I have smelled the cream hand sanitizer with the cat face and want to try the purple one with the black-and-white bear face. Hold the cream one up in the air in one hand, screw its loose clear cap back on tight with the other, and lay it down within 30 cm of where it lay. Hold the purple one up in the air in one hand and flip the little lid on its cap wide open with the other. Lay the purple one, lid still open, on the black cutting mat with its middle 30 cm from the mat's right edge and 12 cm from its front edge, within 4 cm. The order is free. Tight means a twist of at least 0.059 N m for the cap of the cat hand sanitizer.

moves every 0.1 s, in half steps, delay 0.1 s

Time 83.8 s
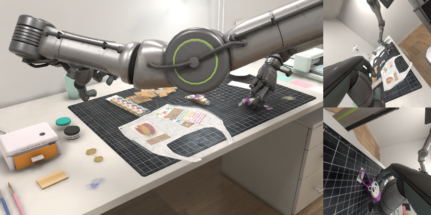C526 R589646558437578500495495400057t517518648i528593650m507592649r488548579l474546571e688561561 L458582441500592538434529431021t520471628i520417630m508448588r488452579l475454571e515542378

R502486499t500499500i500501500m500502500
R502472499t500496500i500504500m500505500
R501446502
R501422502501500502500
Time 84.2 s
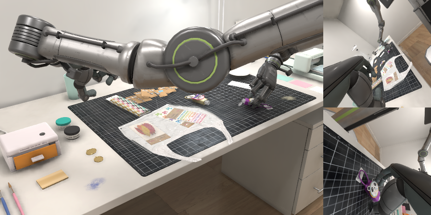C526 R589644558437578500495495400059t517517648i528594650m507594649r488548579l474546571e688559562 L458582441500592538434529431021t520471628i520417630m508448588r488452579l475454571e515541378

R502398503
R501384502
R502382499
R501392494
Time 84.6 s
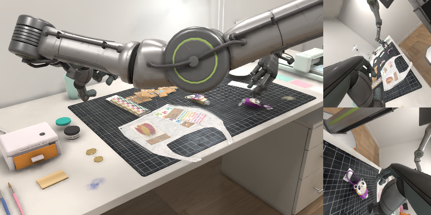C526 R589630559437578500495496400064t517515648i528597649m507597649r488548579l474546571e691545570 L458582441500592538434529431021t520471628i520417630m508448588r488452579l475454571e515541378

R501416492
R501442492
R501466494
hold
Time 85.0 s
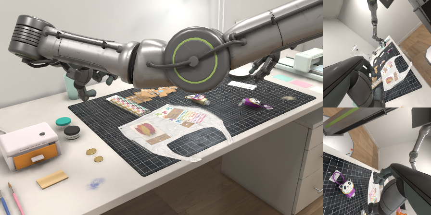C526 R589615559437578500495496400065t517515648i528597649m507597649r488548579l474546571e690527579 L458582441500592538434529431021t520471628i520417630m508448588r488452579l475454571e515541378

hold
R503498498500500500500
hold
hold
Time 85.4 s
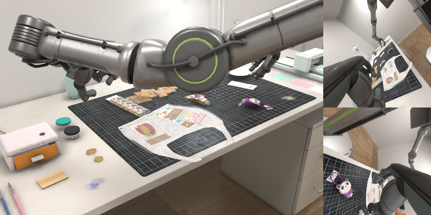C526 R588613558437577500495496400065t517515648i528597649m507597649r488548579l474546571e690524580 L458582441500592538434529431021t520471628i520417630m508448588r488452579l475454571e515541378

hold
hold
hold
hold
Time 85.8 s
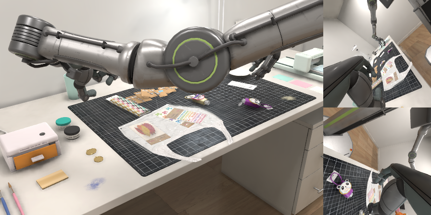C526 R589614558437578500495496400065t517515648i528597649m507597649r488548579l474546571e690524580 L458582441500592538434529431021t520471628i520417630m508448588r488452579l475454571e515541378

hold
hold
hold
hold
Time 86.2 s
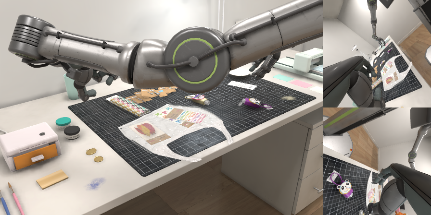C526 R589614558437578500495496400065t517515648i528597649m507597649r488548579l474546571e690524580 L458582441500592538434529431021t520471628i520417630m508448588r488452579l475454571e515541378

done
